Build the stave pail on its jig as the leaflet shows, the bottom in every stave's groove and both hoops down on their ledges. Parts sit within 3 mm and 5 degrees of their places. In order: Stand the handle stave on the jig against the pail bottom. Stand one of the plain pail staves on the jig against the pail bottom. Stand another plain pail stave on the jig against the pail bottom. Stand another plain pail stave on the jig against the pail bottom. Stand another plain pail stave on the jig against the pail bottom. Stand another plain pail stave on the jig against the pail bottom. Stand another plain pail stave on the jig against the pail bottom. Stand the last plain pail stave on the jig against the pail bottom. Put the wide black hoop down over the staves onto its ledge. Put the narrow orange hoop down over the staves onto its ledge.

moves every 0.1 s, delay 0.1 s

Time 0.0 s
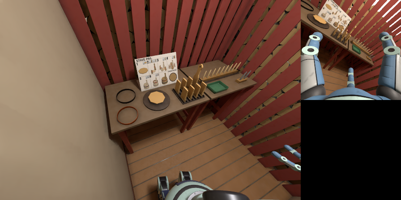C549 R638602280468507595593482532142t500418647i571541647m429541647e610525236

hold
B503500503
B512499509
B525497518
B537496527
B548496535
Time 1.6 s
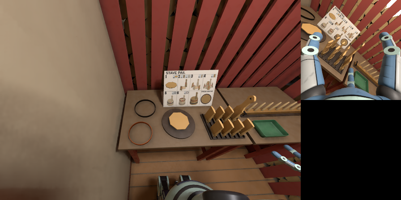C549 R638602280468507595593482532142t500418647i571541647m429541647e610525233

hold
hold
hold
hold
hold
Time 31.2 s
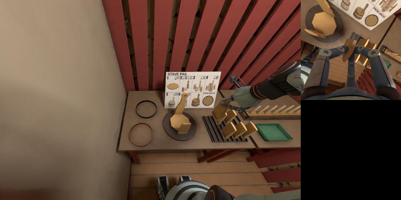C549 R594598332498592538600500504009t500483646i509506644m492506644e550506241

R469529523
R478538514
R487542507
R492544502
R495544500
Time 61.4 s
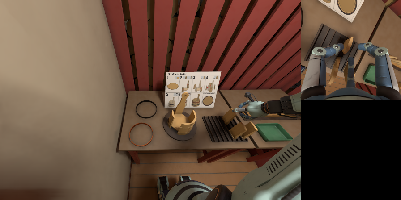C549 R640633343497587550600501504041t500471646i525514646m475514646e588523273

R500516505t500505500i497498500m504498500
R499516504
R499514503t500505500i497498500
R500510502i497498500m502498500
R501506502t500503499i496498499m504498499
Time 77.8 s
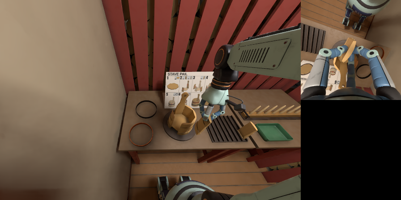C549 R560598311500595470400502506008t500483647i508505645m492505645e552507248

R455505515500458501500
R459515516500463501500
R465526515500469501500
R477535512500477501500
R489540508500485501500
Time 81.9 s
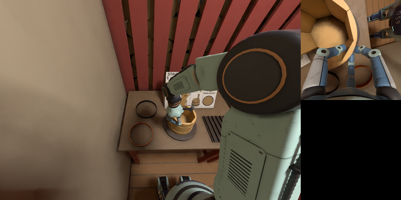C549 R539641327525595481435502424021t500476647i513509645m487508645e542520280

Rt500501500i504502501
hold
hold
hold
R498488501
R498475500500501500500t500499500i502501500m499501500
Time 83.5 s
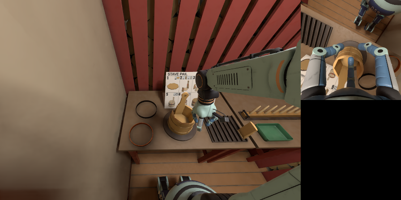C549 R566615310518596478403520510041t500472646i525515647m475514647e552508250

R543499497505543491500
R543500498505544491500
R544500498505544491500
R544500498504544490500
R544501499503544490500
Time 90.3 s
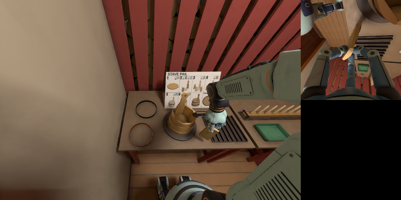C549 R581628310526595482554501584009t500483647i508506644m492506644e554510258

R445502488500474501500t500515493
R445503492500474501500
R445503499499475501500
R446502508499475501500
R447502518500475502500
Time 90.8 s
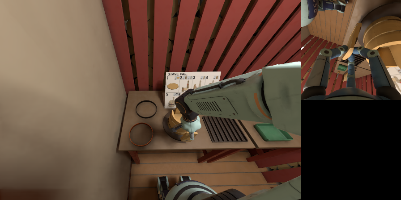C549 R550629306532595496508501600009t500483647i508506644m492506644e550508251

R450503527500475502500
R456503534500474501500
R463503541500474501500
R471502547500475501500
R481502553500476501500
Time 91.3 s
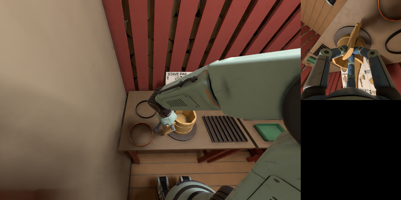C549 R525631321529595511460501592009t500483647i508506644m492506644e542511261

R492503555500479500500
R504503556501483500500
R515503554501487501500
R526505546501491500500
R532507536501495500500
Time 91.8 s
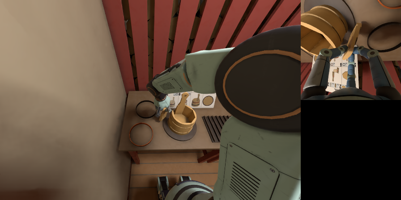C549 R523633352523595520429502570009t500483647i508506644m492506644e539519278

R530510517501498500500
R524512500
R514508495
hold
hold
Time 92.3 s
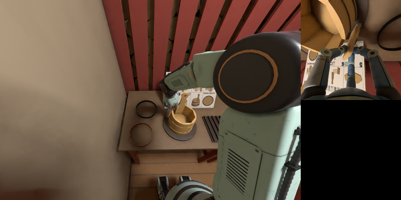C549 R535637357522595522427501568009t500483647i508506644m492506644e541520281

hold
hold
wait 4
R501503498499501500500
R503506497498503500500
R504506496497503499500
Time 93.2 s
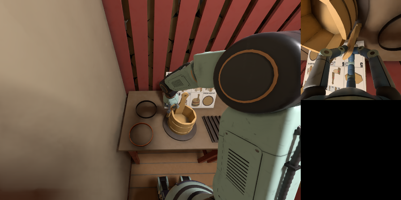C549 R535638357522595521427501569009t500483647i508506644m492506644e541520281

R505505496498502499500
R505503496
R505501495500501500500
R504500496
R502501497m500490498
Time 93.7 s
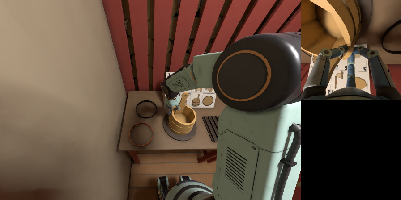C549 R538640354524595518430504571009t500483647i508506644m492506644e542521281

R502501498
R502501498
R502501498
hold
hold
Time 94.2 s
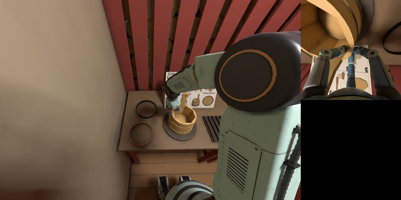C549 R539641353524595518430504571009t500483647i508506644m492506645e542521281

R500501501t500512495i500493499m501493498
Rt500504498i500498499m500498499
Rt500499500i501501500m499501500
R500501500t500497500i503502500m497502500
Rt500495499i505502500m495502500
Rt500488499i514507501m485507501
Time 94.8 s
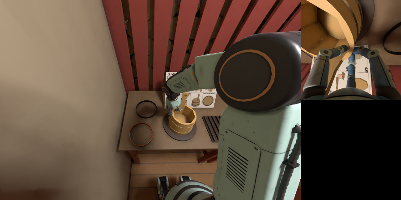C549 R539641353524595518430504571013t500481647i509508644m491508645e542521281

Rt500492500i513506502
Rt500496500m490504502
hold
hold
hold
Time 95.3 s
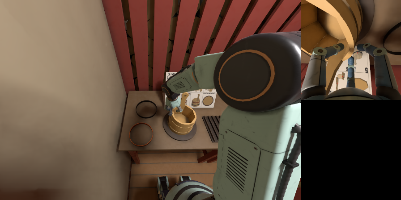C549 R539641353524595518430504571038t500472647i523514646m477514647e542521281

hold
R498488499
R494477498t500494500i506503500m494503500
R482477495t500482500i516509500m484509500
R467486494t500472500i525514500m475515500
R455500497499502502500t500466500i532518500m469518500
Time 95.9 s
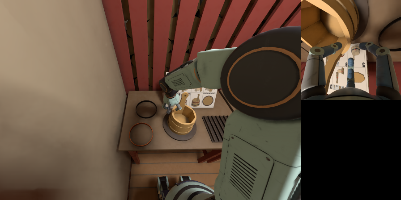C549 R533633352524595518430504571059t500461647i532519647m468518647e542518277

R449513502499505504500t500464500i534519500m466520499
R448521510498511507500t500475500i522513500m478513499
R450524517497516511500t500488500i514508499m486508499
R456525525496518513500t500494499
R461526532496519513500t500495499
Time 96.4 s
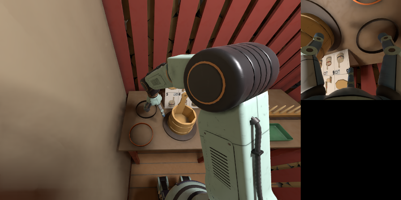C549 R506641356515598510445499583142t500421647i570540647m431540647e531526286

R467526537496518512500t500497499m499500500
R474524538496516510500
R482519531497510507500t500501500
R489513521499505504500
R495506511
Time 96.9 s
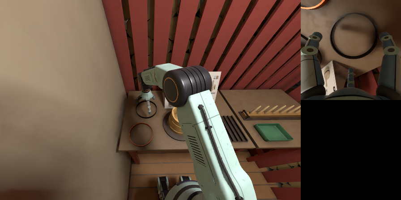C549 R490654373500600500470500595142t500418646i571541647m429541647e523549305

hold
hold
hold
Rt500499499i501501499m499501499
Rt500491495i508504495m492505495
Rt500482489i517510489m483510489
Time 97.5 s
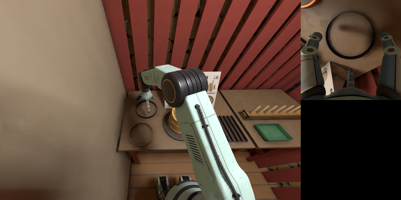C549 R489654375499600501470499595142t500417646i571541646m429541647e523549305

Rt500477484i521512485m479512485
Rt500481485i518510486m482510486
hold
Rt500496496i505503495
hold
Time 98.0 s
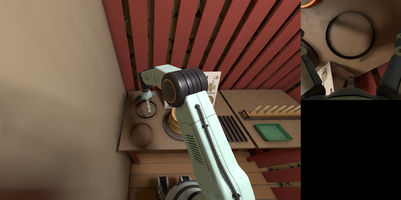C549 R489654375499600501470499595142t500392628i594554631m406554631e523549305

hold
R500512500
R500524500
R500530501
R500530501
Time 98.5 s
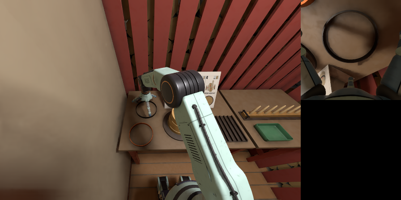C549 R489661375500600501470499595142t500391627i596555628m404555629e522552307

R500527500
R500522500
R500513500
hold
hold
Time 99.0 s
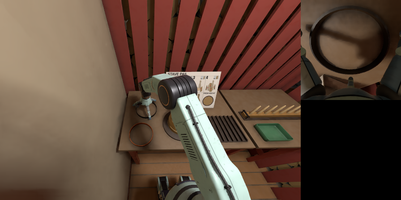C549 R489672375500600501470499595142t500391627i596555628m404555629e521559310

Rt500505504i495497504m505497503
hold
hold
Rt500506505i496498502m504498502
Rt500506505i496498502m505498503
Ri496498502m505498503
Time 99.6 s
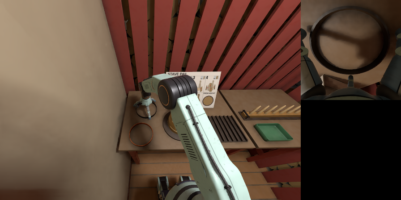C549 R489672375499600501470499595142t500398633i589552633m411551633e521559310

Rt500505504i495497504m505497504
Rt500505504i495497504
Rt500501500m504497504
Rt500499499i496497504m504498504
Rt500501500i500499500m501500500
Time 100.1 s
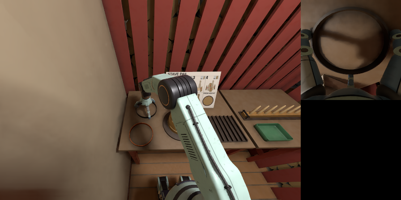C549 R489672375499600501470499595142t500403637i584549637m416548638e521559310

Rt500506504i494497503m506497503
Rt500511506i487493506m513493506
Rt500514507i482490509m518490509
Rm517490508
R500499500
R500489500
R501476500
R502464499
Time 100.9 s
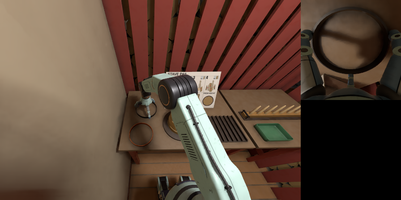C549 R489671375500600501470499595142t500405638i582547638m419547639e521558309

R504458497
R509453495500501500500
R515449492499503499500
R519446491499504499500
R520446490500504500500
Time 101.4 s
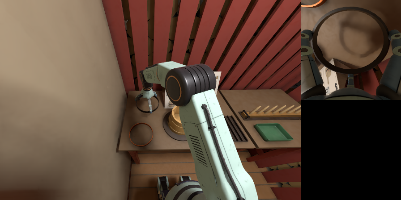C549 R494647373500600501472499596142t500405638i582547638m419547639e526543302

R520446489500505500500
R521446489499505500500t500511505m517490508
R524448488499505500500
R527451487499505499500
R533456484499505499500
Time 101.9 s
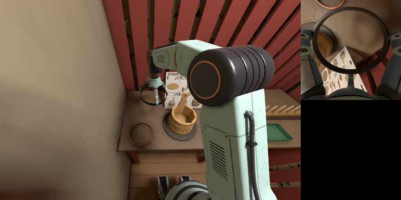C549 R505618367499600501481498598142t500405638i582547638m419547639e535527289

R538462481499505500500
R542472478500505500500
R546480477500505499500
R547488476499505499500
R547495476499504500500
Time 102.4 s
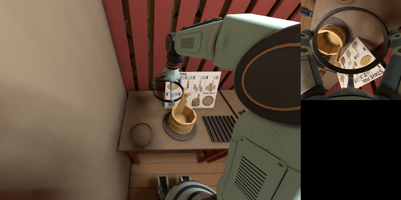C549 R527599356500600502490498599142t500405638i582547638m419547639e546516273

R547499476499504499500
R545500477499503499500
R535500482
R523501488
R511501494
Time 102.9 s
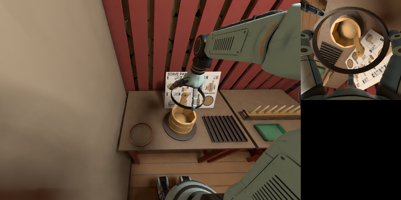C549 R550598345499600501496499600142t500405638i582547638m419547639e552510260

R504500498t500510505i484490508m518491508
hold
hold
hold
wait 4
R500506500
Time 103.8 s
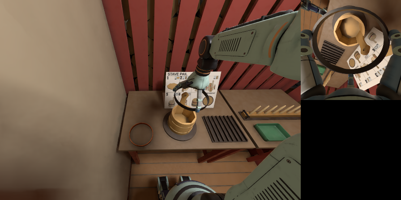C549 R553599343500600501495499600142t500404638i582547638m419547639e552510259

R499515500
R499525500
R500532500
R500538499
R500541498
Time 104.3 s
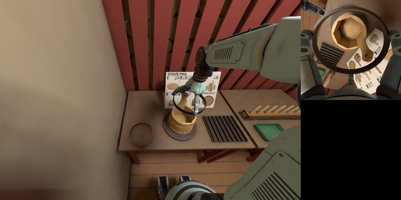C549 R553609343500600500495500600142t500404638i582547638m419547639e552511263

R500542498i483490508m518490508
R500540498
R500537498
R500533498
R500527498
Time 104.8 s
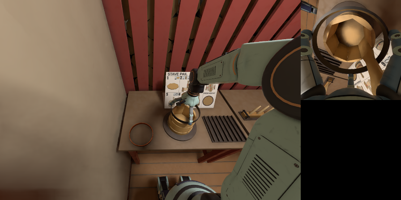C549 R553631342500600500496500600142t500404638i582546638m419547639e553515272

R500522499
R500517499
R500512500
R500507500
R500504500t500507504i487493507m513492507
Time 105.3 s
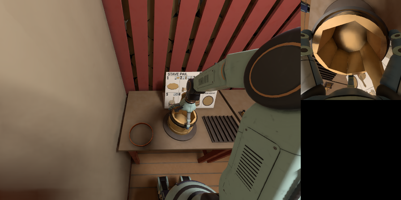C549 R553643341500600500496500600142t500404638i582546638m419547639e553519279

Rt500502501i496498502m504497502
R500500500t500499499i501501499m499501499
Rt500497497i503502497m497502497
Rt500496496i504503497m496503497
hold
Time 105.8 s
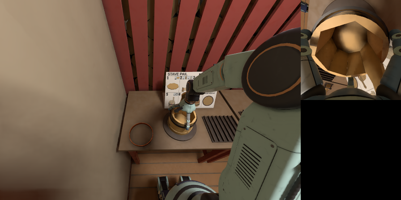C549 R553644341500600501496499600142t500402636i584547637m418547638e553519280

Ri503502498m496502497
Rm497502498
Rt500499500i501501499
Ri501501499
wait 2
R500488500
R500475499
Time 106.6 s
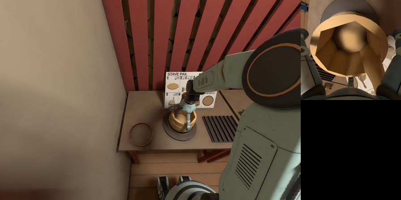C549 R553644341500600501496499600142t500398633i588551634m412551634e553519280

R500466496
R498462491t500495495i506504496m494503496
R493462478t500493494i507505495m493504495
R487465465
R477471460
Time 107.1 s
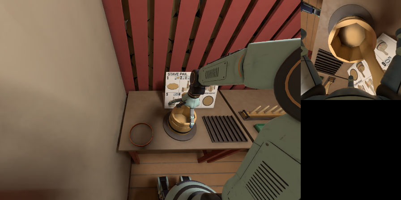C549 R552626336500600501495499600142t500394629i593554631m407553631e552512265

R467477461
R457485468
R450492474
R446499480
R444504484
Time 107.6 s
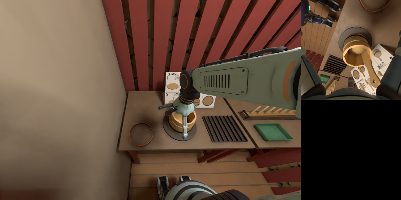C549 R533615318501600501496499600142t500391627i595556629m405555629e552507245

R445513490
R446522495
R450531501
R455538505
R461544509
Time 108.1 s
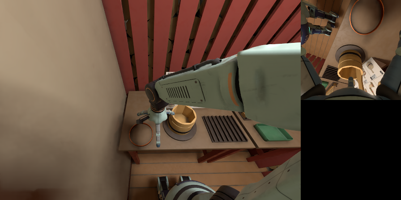C549 R504623313501600501496499600142t500391627i595556629m405555629e545509255

R466547512
R470548514
R474544513
R480535510
R486524507
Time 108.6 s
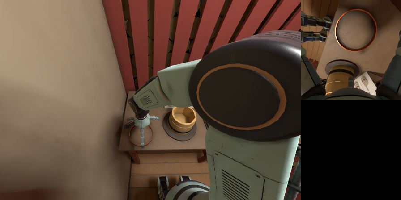C549 R485649319501600500496500600142t500391627i595556629m405555629e525523277

R493513503
hold
hold
hold
hold
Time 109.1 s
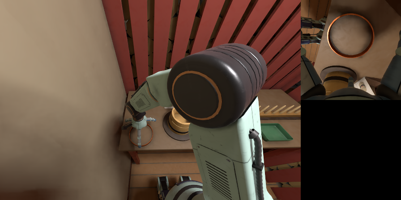C549 R483653320500600500496500600142t500391627i595556629m405555629e523524279

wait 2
R500511500t500501501i499499502m501499502
R500523501t500504503i494496505m506497505
R500530501t500501501i498499502m502499502
R500530500t500504503i494496505m506497505
R500527500t500502502i499499500m501499500
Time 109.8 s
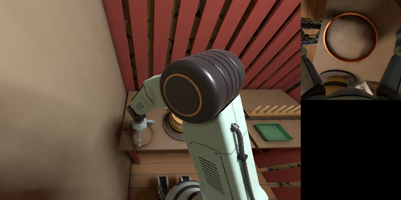C549 R483662320500600500496500600142t500393629i591553632m409553632e519529283

R500522500t500503502i498499501m502499501
R500513500t500501500i501501498m499500498
hold
hold
Rt500503504i496497503m505497503
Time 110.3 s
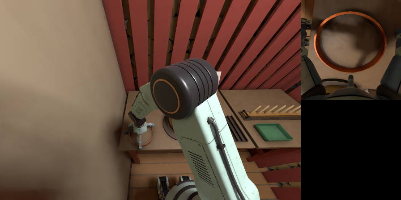C549 R483671320500600500496500600142t500396631i590553632m410552633e516534288

Rt500503503i495497503
Rt500504504m505497504
Rt500506505i496498503m505498504
Rt500505504i496498503m504498503
Rt500506504i497498503m504498503
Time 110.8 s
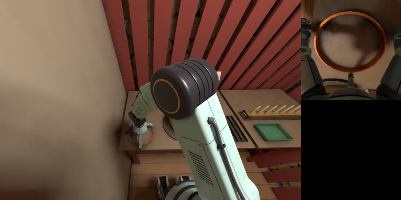C549 R483671320500600500496500600142t500402636i585549636m416548637e516534288

Rt500506504i496498503m504498503
Ri497498503m503498503
Rt500504503i496498503m503498503
Rt500499499i497498503m503498503
Ri496498503m504497503
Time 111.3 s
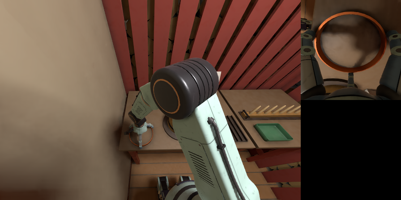C549 R483671320500600500496500600142t500408641i580546640m421546641e516534288

Ri496497503m501499501
Rt500502501i497498501m504498502
Rt500508504i491495504m511494505
Rt500513506i484491507m519490508
Rt500513506i481489508m521488508
Rt500512505
R500499500
R500489500m519489507
R500477500
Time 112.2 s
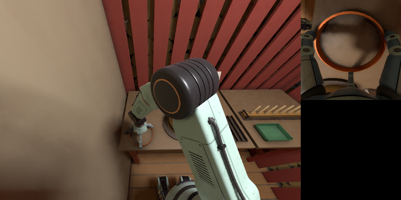C549 R483671320500600500495500600142t500409641i577544642m423544643e516534288

R501465502
R503460505
R507454512
R511452519
R513451524
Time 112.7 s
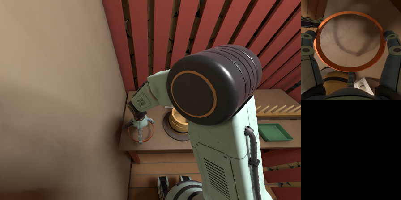C549 R484652323500600501495499600142t500409641i577544642m424544643e524524280

R514452526
R514451527
R515450526
R516451525
R519452525
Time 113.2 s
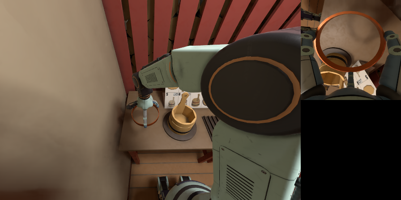C549 R493622338499600500495500600142t500409641i577544642m424544643e535517273

R525455523
R532460519
R540466513
R547474506
R551483501
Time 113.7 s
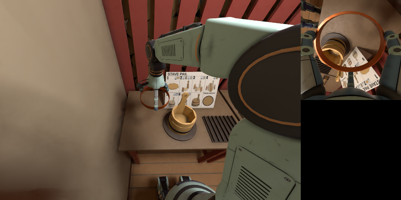C549 R507602348499600500495500600142t500409641i577544642m424544643e541515271

R552492496
R553497493
R552499491
R550501490
R548502491
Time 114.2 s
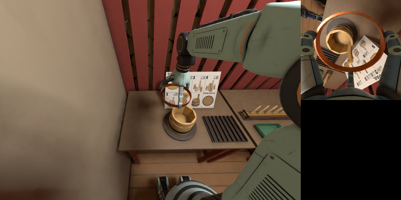C549 R536597346499600501495499600142t500409641i577544642m424544643e549511263

R538501493
R526500495
R513500497
hold
hold
